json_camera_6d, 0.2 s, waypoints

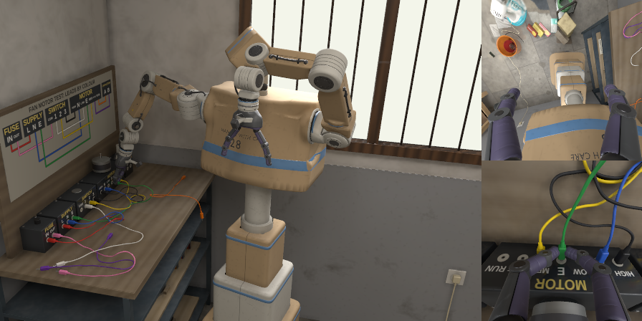R -564 94 2144, -33 85 42, -20 37 -91, 6, tips 0 -11 146, 0 11 146. L 16 -13 1408, -3 92 39, -90 -20 40, 126, tips 0 75 146, 0 -74 147. Base. Camera 981, 3 -92 -38
{"right": {"position": [-0.564, 0.094, 2.144], "rotation": [0.923, 0.381, -0.048, -0.200, 0.371, -0.907], "gripper": 0.006, "thumb": [0.000, -0.011, 0.146], "index": [0.000, 0.011, 0.146]}, "left": {"position": [0.016, -0.013, 1.408], "rotation": [-0.445, 0.334, -0.831, -0.895, -0.197, 0.400], "gripper": 0.126, "thumb": [0.000, 0.075, 0.146], "index": [0.000, -0.074, 0.147]}, "base": [0.000, 0.000, 0.000]}

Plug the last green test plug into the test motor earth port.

{"right": {"position": [-0.571, 0.095, 2.146], "rotation": [0.924, 0.381, -0.048, -0.200, 0.371, -0.907], "gripper": 0.000, "thumb": [0.000, 0.013, 0.133], "index": [0.000, -0.024, 0.124]}, "left": {"position": [0.015, -0.013, 1.409], "rotation": [-0.445, 0.334, -0.831, -0.895, -0.196, 0.401], "gripper": 0.126, "thumb": [0.000, 0.075, 0.146], "index": [0.000, -0.074, 0.147]}, "base": [0.000, 0.000, 0.000]}
